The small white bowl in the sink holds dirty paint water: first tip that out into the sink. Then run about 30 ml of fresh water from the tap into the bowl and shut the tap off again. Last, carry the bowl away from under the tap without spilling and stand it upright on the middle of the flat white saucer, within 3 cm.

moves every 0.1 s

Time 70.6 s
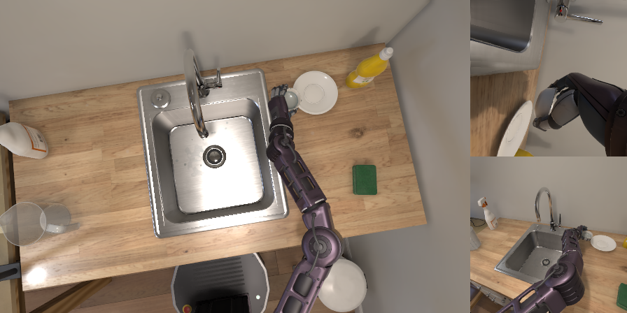C584 R544727320562557553438494578060t513507605i518580607m504578605r489575602l477576591e553686217

R535497512500501500500
R530497510
R526496509
R522497507
R519498506
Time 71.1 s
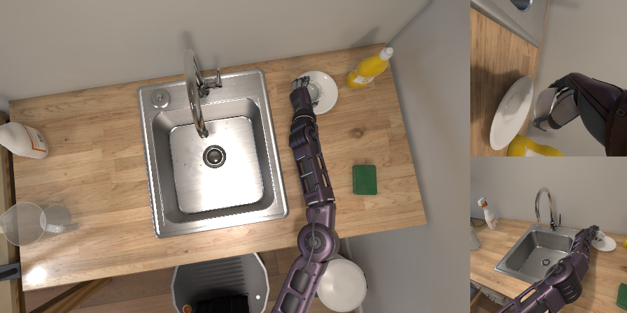C584 R559726325562558553439494579060t513507605i518580607m504578605r489575602l477576591e551689219

R515498504
R511498503
R509498502
R506499501
R504499500
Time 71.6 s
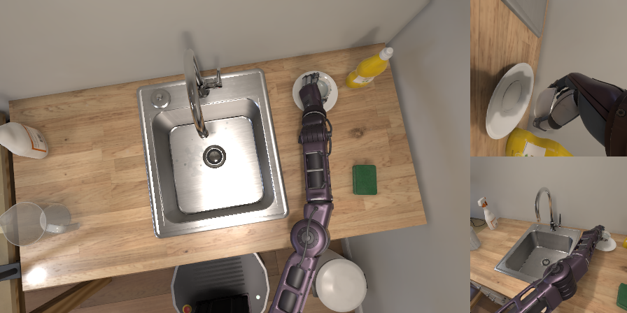C584 R565726327562558553439494579060t513507605i518580607m504578605r489575602l477576591e547694221

R502498499
hold
hold
hold
hold
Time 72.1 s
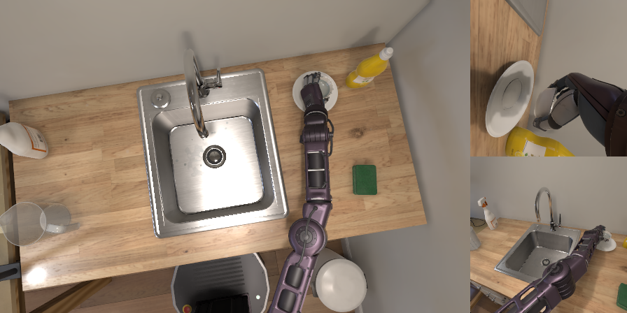C584 R566726328563557553439494579060t513507605i518580607m504578605r489575602l477576591e546695221

Rt498509500m500492500
hold
hold
hold
hold
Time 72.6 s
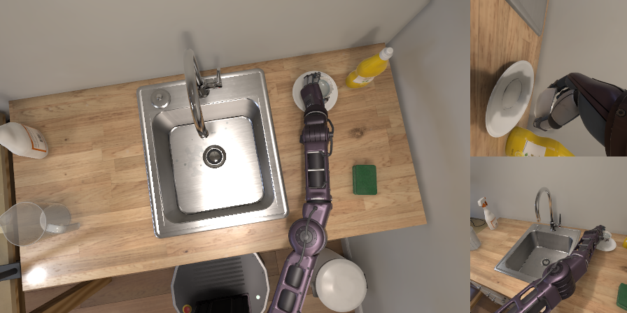C584 R566726328563557553439494579060t512507605i518580607m504579605r489575602l477576591e546695221

hold
hold
hold
hold
R499503498e502506499
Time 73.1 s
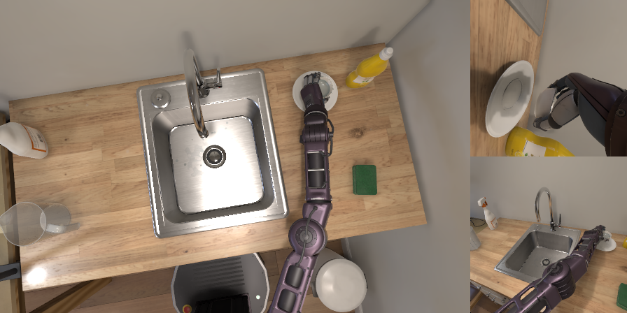C584 R566726328563557553439494579060t512507605i518580607m504579605r489575602l477576591e546695221

R499512498e502513499
R499519498e502518499
R499518498t500509499e501518499
R498517498e500518500
R498515498e500517500
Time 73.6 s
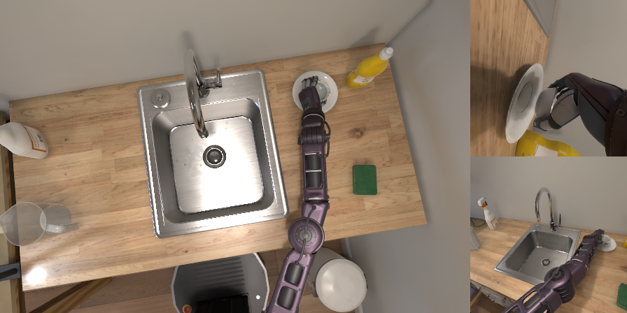C584 R566734327563557553439494579060t513507604i518580607m504579605r489575602l477576591e547702221

R498515498e500517500
R499510498e501514500
hold
hold
hold
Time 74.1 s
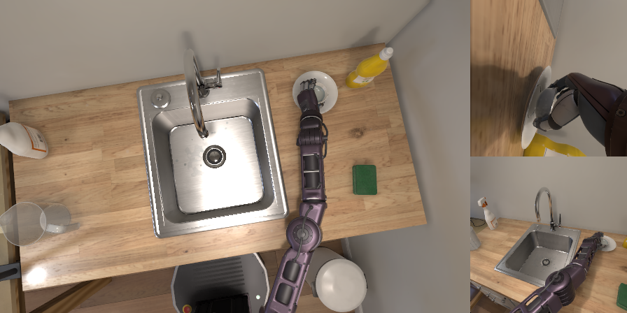C584 R566738328563557553439494579059t513507604i518580607m504578605r489575602l477576591e547707221

hold
hold
hold
hold
hold
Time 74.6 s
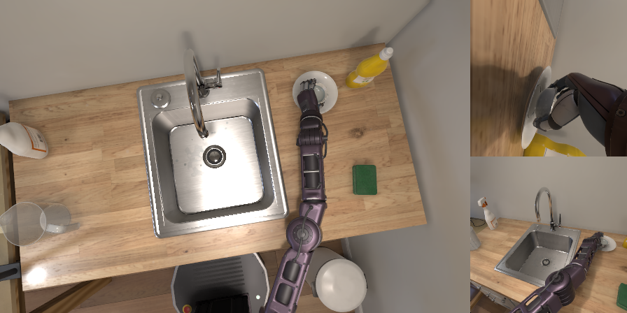C584 R566738327563557553439494579059t513507604i518580607m504578605r489575602l477576591e547707221

hold
hold
hold
R499500498
R499502498
